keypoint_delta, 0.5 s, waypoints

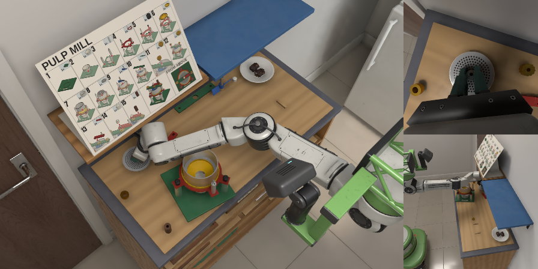R -241 1314 724, -41 90 14, 32 0 95, 19. Base. Camera 1359, 0 85 53, 100 0 0

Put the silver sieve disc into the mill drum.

R582397393507500514495500479 B500500500
